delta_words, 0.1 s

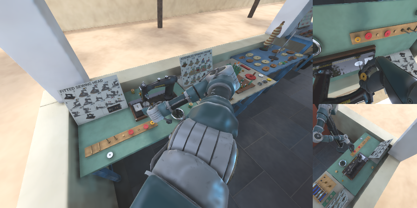R -27 597 484, 12 25 96, -56 82 -14, 19, tips 15 30 124, 24 64 125, 6 63 125, -10 43 56, -22 42 51. Base. Head -57 50. Camera 796, 0 77 64, 100 0 0

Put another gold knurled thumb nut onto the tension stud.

R left 2 down 4 away 6 tipaway 6 ccw 11 tipright 8 close 15t500509498i500497499m500494497r500500500l501500500 B500500500
